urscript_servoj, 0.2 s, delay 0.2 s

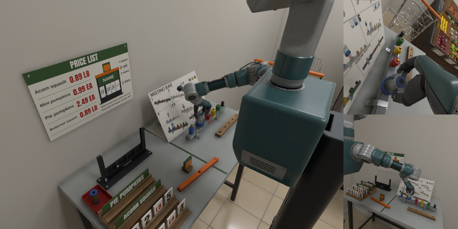R joints 56 59 -80 93 46 -100 140, 471 -394 126, 0 -1 -100, -21 -98 1, 46, tips 14 16 124, 24 77 126, 6 77 126, -10 43 56, -22 42 51. Torso joints 886. Base. Camera -9 523 833, 49 -66 -57, -80 -60 0
servoj([0.9714, 1.0221, -1.3999, 1.6234, 0.8096, -1.7538, 2.4463])
rq_move(133)
set_thumb([0.014, 0.016, 0.124])
set_index([0.024, 0.077, 0.126])
set_middle([0.006, 0.077, 0.126])
set_ring([-0.010, 0.043, 0.056])
set_little([-0.022, 0.042, 0.051])
set_torso([0.886])
set_base([0.000, 0.000, 0.0000])

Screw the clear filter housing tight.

servoj([0.9719, 1.2066, -1.5148, 1.8399, 0.5676, -1.3788, 1.9985])
rq_move(101)
set_thumb([0.015, 0.011, 0.124])
set_index([0.024, 0.082, 0.126])
set_middle([0.006, 0.084, 0.126])
set_ring([-0.010, 0.040, 0.062])
set_little([-0.021, 0.040, 0.055])
set_base([0.000, 0.000, 0.0002])
